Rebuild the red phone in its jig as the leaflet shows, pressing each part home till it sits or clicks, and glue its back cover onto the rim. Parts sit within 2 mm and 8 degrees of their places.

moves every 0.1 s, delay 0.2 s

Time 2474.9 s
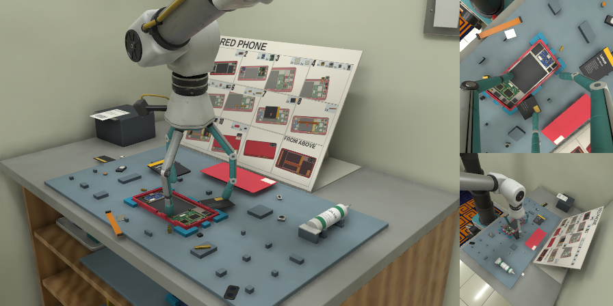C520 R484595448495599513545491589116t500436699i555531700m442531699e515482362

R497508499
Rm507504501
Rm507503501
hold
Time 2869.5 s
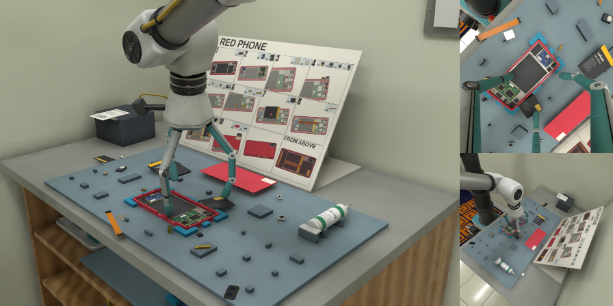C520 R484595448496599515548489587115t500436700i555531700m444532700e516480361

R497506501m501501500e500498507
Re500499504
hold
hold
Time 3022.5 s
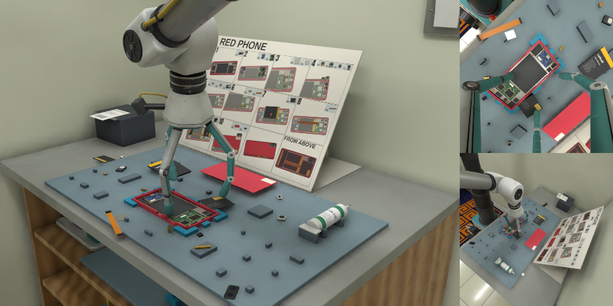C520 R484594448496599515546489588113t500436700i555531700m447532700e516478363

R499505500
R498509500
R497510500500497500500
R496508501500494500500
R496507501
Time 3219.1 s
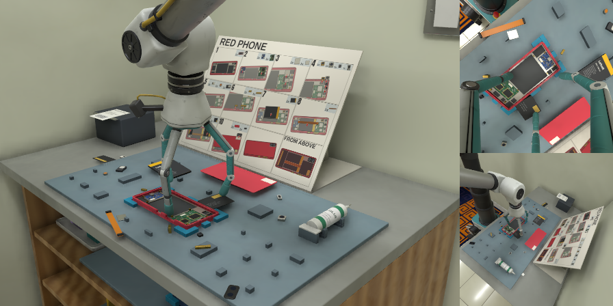C520 R483595449496599513540489591116t500435699i555531700m443531698e516476366

hold
hold
hold
Rm503500501
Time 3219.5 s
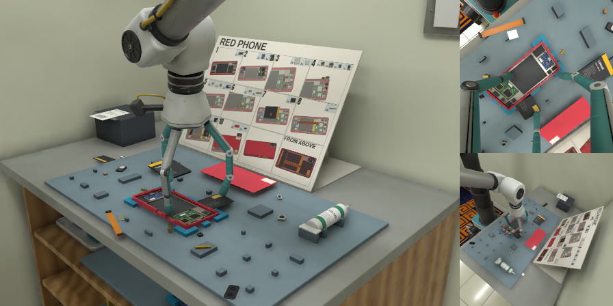C520 R483595449496599513540489591116t500435699i555531700m445534700e516476366

Rm502500501
Rt500502501m502499501
hold
hold
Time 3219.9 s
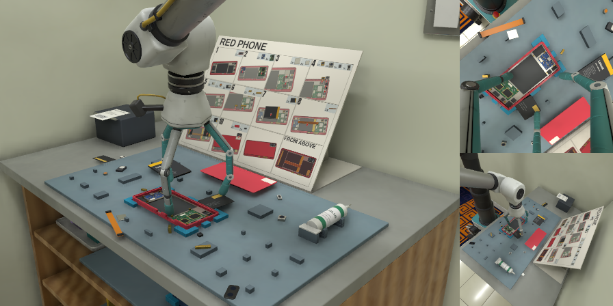C520 R483595449496599513540489591116t500435699i555531700m445534700e516476367

Rm501498501
R499507497501501502500
R500501496501504502500
R500499496501506502500m500497501
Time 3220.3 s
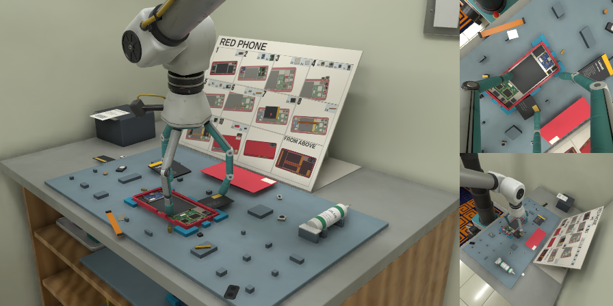C520 R483595449496599514540489591115t500436700i555531700m445534699e516476367

R500498497t500501500
Rm498496501
Rt500499499m499498500
Rm499499500
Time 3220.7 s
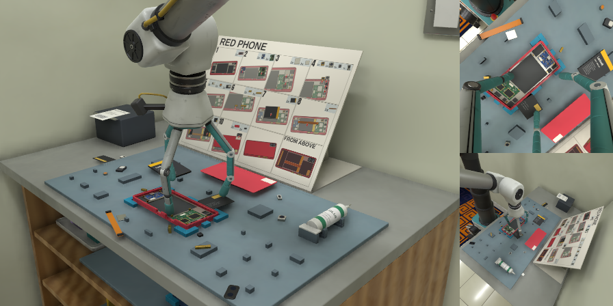C520 R483594448495599514544489589113t500437700i555531700m446532700e517476364

R498501499
R498502499m499500499
R498506499
R498510499
R497511500500497500500m499500500
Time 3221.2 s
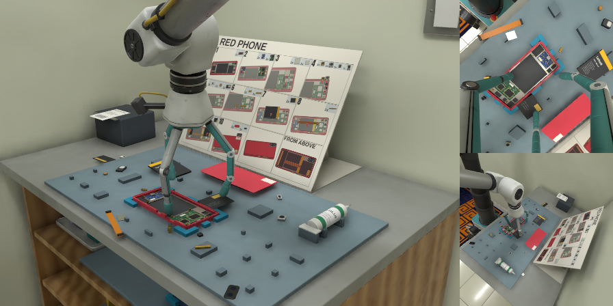C520 R483594448495599515545489589114t500436699i555531700m445531700e517476364

R496511500499494500500m499501501
Rt500500501m499501501
R497510500
Rm502503502
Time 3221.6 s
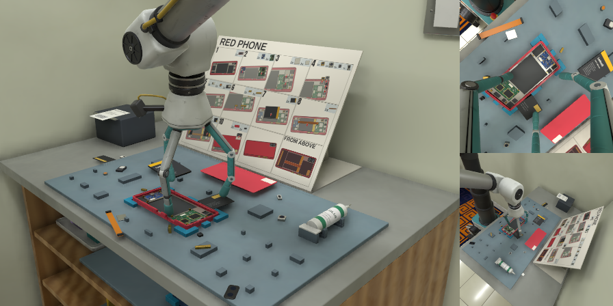C520 R483595449496599514542489590115t500436699i555531700m444530698e517476365

Rm502503502
R499510499501499503500m502503502
Rm502503502
Rm503503502
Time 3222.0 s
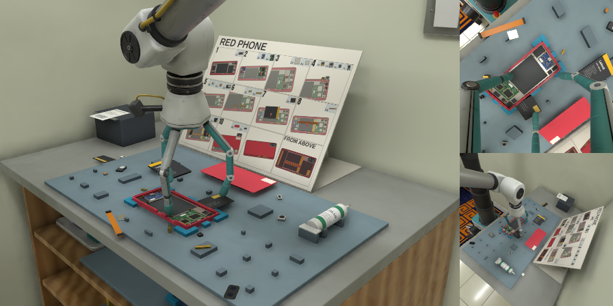C520 R483595449497599513540489591116t500436700i555531700m443531699e516476366

Rm503503502
hold
hold
Rt500501501
hold
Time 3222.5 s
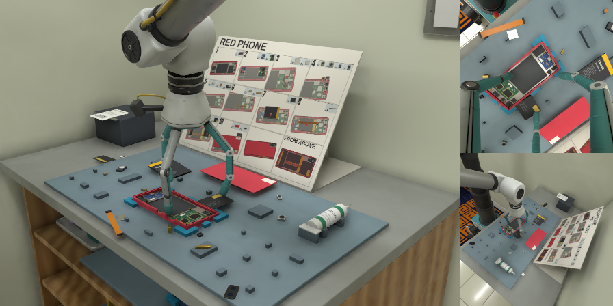C520 R483595449496599513540489591116t500435699i555531700m444533699e516476366

hold
R498509498t500501500m501500501
Rt500502500m501500501
Rm501498501
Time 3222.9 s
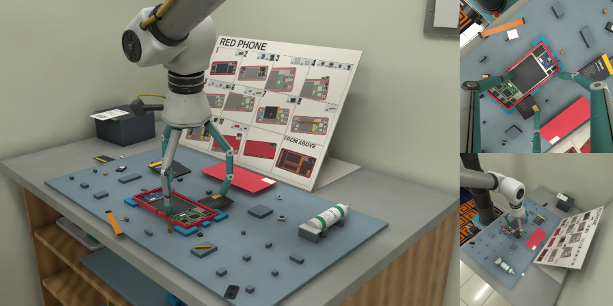C520 R483595449496599513540489591116t500435700i555531700m445534700e516476366

Rm501497501
R498508498501500502500m500497501
R499505497501503502500e501499497
R500499496501506501500m500497501
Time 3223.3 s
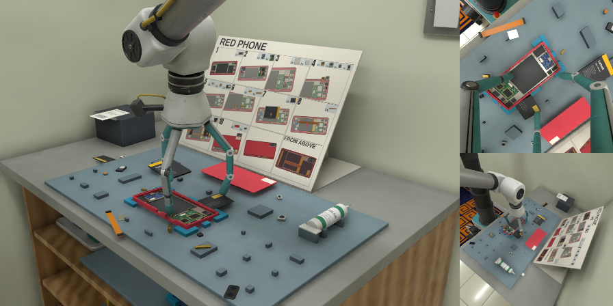C520 R483595449496599513539489591116t500436699i555531700m445534699e516476366

R500498496
hold
R499499499
Rt500499500
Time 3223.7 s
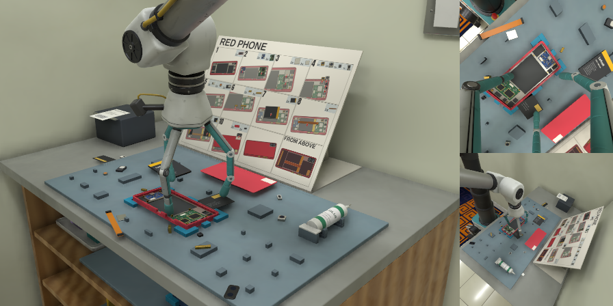C520 R483594448496599514544489589114t500437700i555531700m445532700e517476365

hold
Rm499501500
hold
hold
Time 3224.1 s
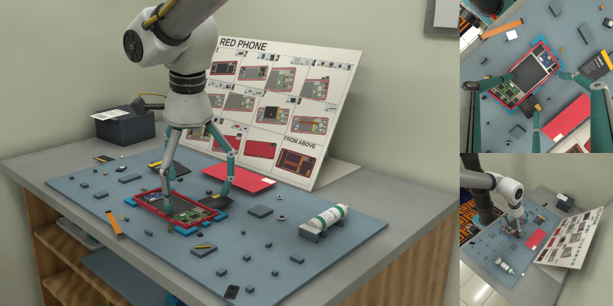C520 R483594448496599514544489589115t500436700i555531700m445531700e517475364

R498504500
R498509500m500500499
R497511500500499501500
R496511500500496501500
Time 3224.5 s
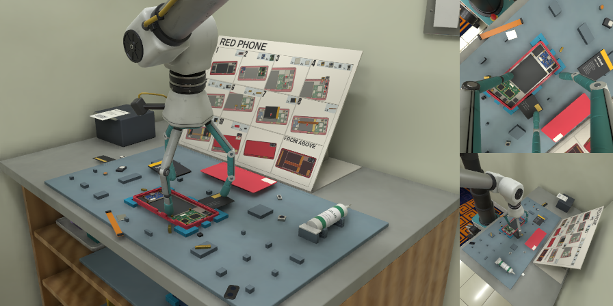C520 R483594448496599514544489589115t500436700i555531700m444532700e517475364

R496511500500494502500m500500501
hold
Rm502500502
R498510498m502499502
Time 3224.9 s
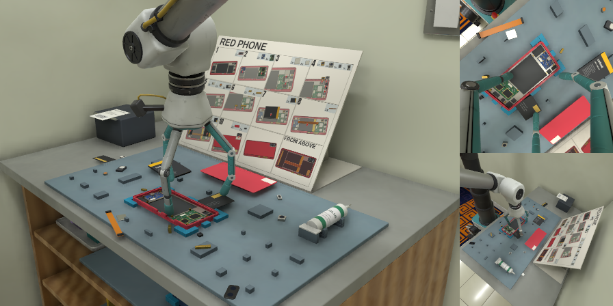C520 R483595449496599514541489591116t500436699i555531700m443532698e517476366

hold
Rt500501500m502499502
hold
Rt500501501m501498502
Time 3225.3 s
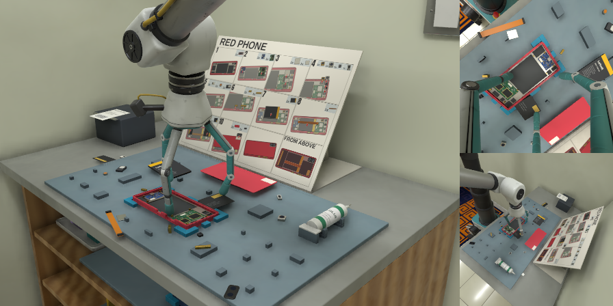C520 R483595449496599514540489591116t500435699i555531700m444533699e517476366

hold
hold
Rm500497501
Rm499497501
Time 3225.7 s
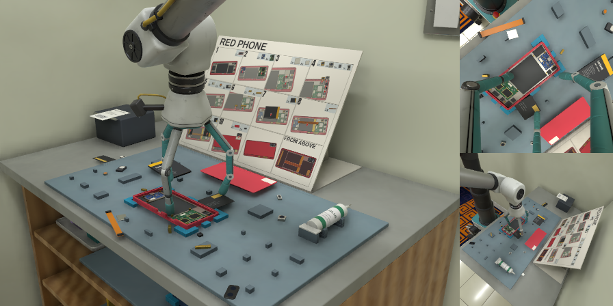C520 R483595449496599514539489591114t500437700i555531700m446533699e517476366

hold
Rt500499500
hold
hold
Rt500498501
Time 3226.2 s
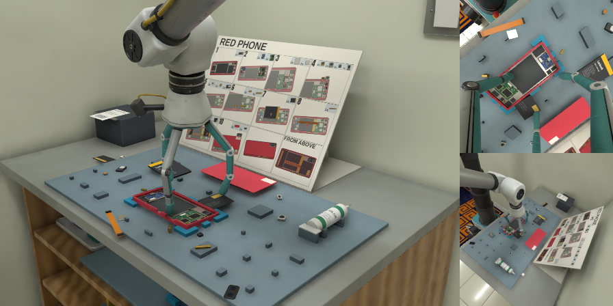C520 R483595449495599514539489591114t500437699i555531700m445532699e517476367

Rm499498501
R498507496501502502500
R500501495501505501500
R500499495501506501500t500499500m500499501
hold
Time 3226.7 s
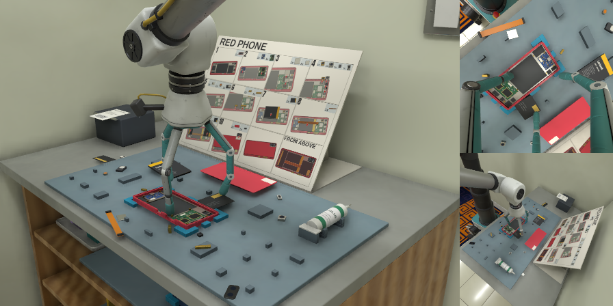C520 R483595449496599514540489591115t500436700i555531700m444532699e517475366

Rm501500500
Rt500501499
R498500500m501501499
hold
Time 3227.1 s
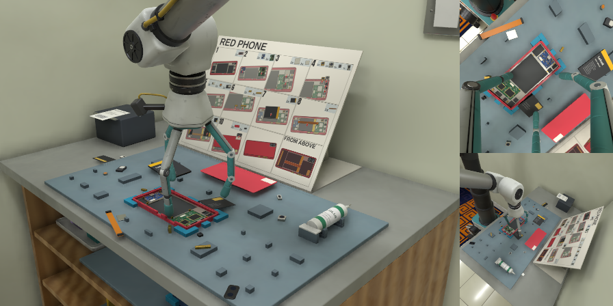C520 R483594448496599514544489589116t500435700i555531700m444531700e517476364

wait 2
R498505499
R498509500
R497511500500497500500
R496508501500495501500
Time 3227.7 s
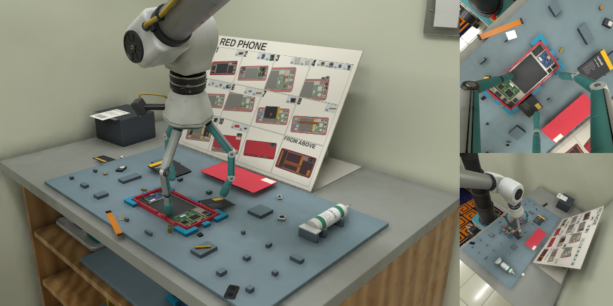C520 R483595448495599515544489589115t500436699i555531700m445532699e517476364

R496507501500495500500t500500501
hold
hold
hold
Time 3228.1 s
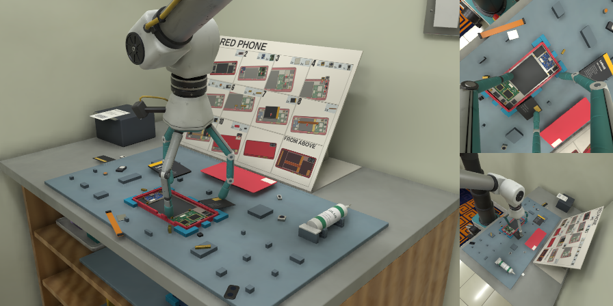C520 R483596449494599513540491591115t500436699i555531700m445532699e517476366

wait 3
Rt500499501
hold
hold
Rt500499501
hold
hold
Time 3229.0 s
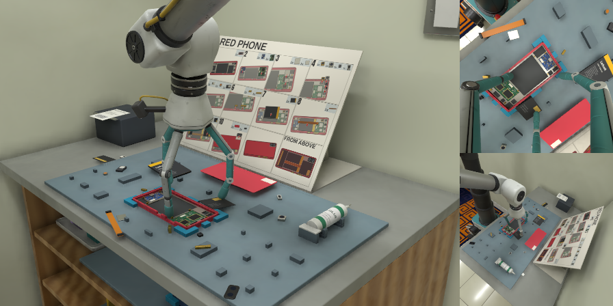C520 R483596449494599512540492591115t500436700i555531700m445532699e516476367

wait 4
R498505499
R499500498503503499500
R501495497503506499500e501498493
R501494497
R500495498502504499500
Rt500501499
hold
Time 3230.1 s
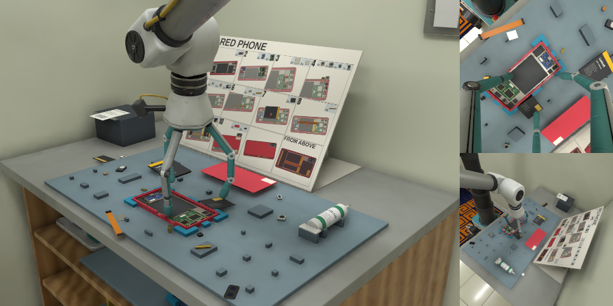C520 R483595448495599514544490589115t500435700i555531700m445532699e517475365

hold
hold
hold
R498505500500500499500
R498510500500499499500
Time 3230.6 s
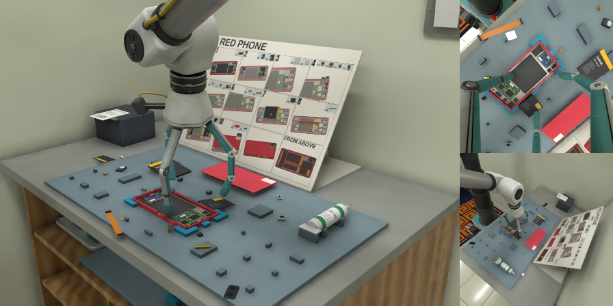C520 R483594448495599515545489589115t500436699i555531700m445532699e517475364

R497511500500496500500
R496509501500494501500
hold
R497507500500497500500
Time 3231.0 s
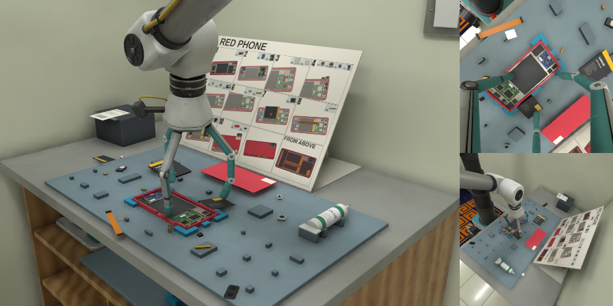C520 R483596449495599514543489590115t500436699i555531700m445532699e517476365

R498506499t500500501
hold
hold
Rt500499501
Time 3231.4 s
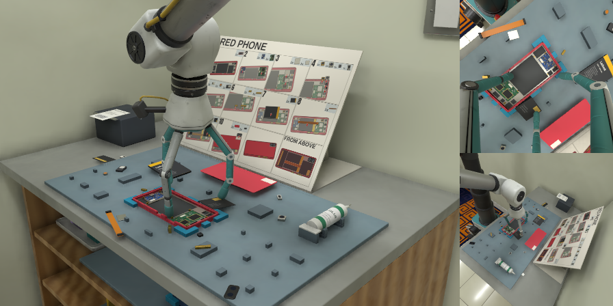C520 R482596449493599512539491591114t500436699i555531700m445532699e516476367

hold
Rt500499501
hold
hold
Rt500498501
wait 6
R498505498
R500500497503503498500
R501495497503506498500
R501494497503506498500t500498500
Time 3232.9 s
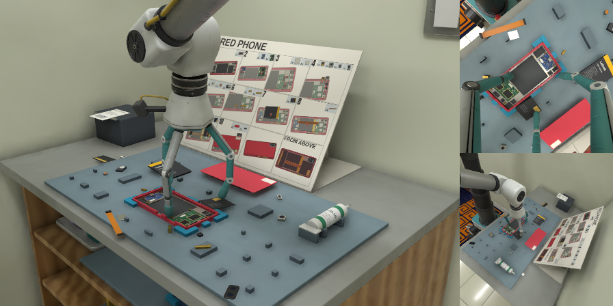C520 R483596449493599512540492591115t500436700i555531700m445532699e516475367

hold
R498498499t500501499
hold
hold
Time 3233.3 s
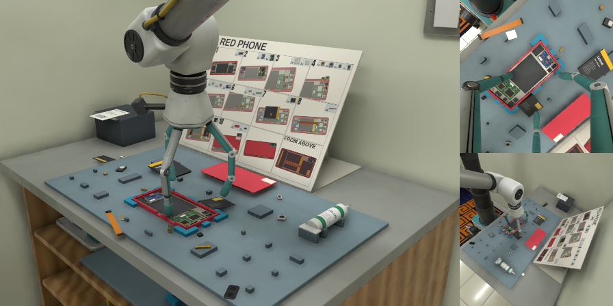C520 R483594448496599515545489589116t500434700i555531700m445532699e517476364

hold
R498506499
R498510499
R497511500499497500500
R496508501499494501500
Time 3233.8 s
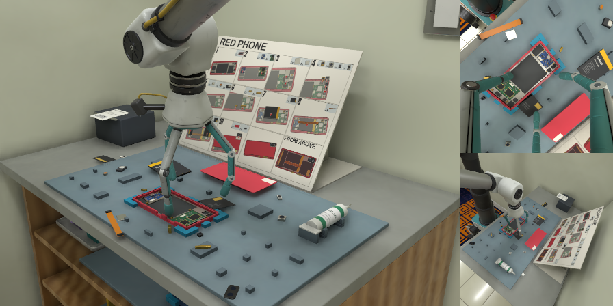C520 R483595448496599515545488589115t500436699i555531700m445532699e517476364

hold
Rt500500501
hold
hold
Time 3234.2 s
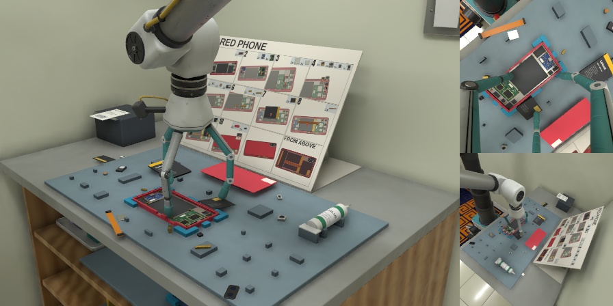C520 R483596449494599513540491591115t500436699i555531700m445532699e516476366

hold
hold
Rt500499501
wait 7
Rt500498501
hold
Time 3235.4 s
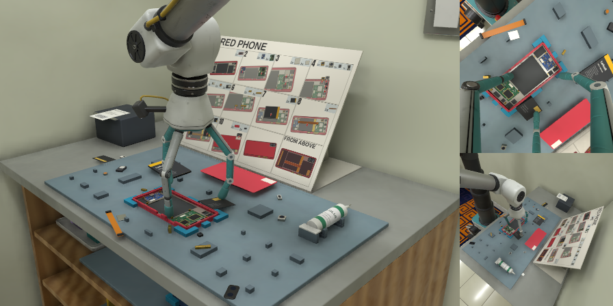C520 R483596449493599512540492591115t500436700i555531700m445532699e516476367

R498506499
R498505499
R499500498503503498500
R500495497503506498500
R501494497
Rt500500499
Rt500501499
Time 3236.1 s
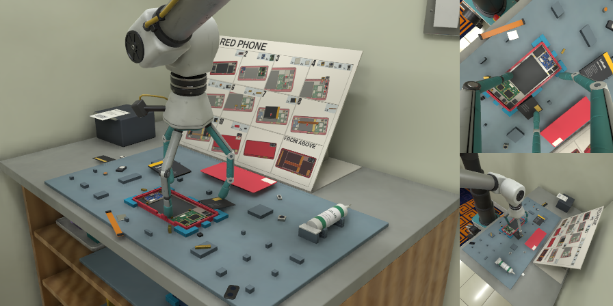C520 R483595448495599513543491590116t500435700i555531700m445532699e517476366

R498500500
hold
hold
R498505499e499501506
R498510500e499502507
